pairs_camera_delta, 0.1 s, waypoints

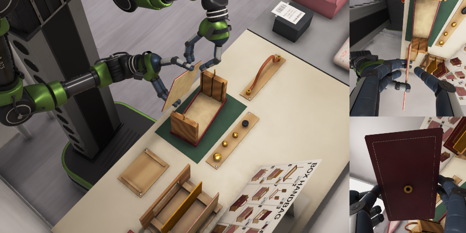R 21 -96 1186, 84 50 -21, -32 77 55, 111, tips 0 -64 146, 12 64 147, -12 64 147. L 68 -164 1182, -40 71 58, 80 58 -16, 25, tips 0 22 146, 12 -21 146, -12 -20 146. Base. Camera 2039, -4 -50 -86

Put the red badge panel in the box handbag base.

R: position x=+1 y=+0 z=+0 rotation rx=+0.3 ry=-0.2 rz=+0.6 grip=-15 thumb thumb_x=+0 thumb_y=+17 thumb_z=+3 index index_x=+0 index_y=-15 index_z=+2 middle middle_x=+0 middle_y=-15 middle_z=+2 | L: position x=-8 y=+14 z=+11 rotation rx=-0.1 ry=+0.0 rz=+0.0 grip=+1 thumb thumb_x=+0 thumb_y=+0 thumb_z=+0 index index_x=+0 index_y=+0 index_z=+0 middle middle_x=+0 middle_y=+0 middle_z=+0 | base forward=+0 left=+0 turn_left=+0.0
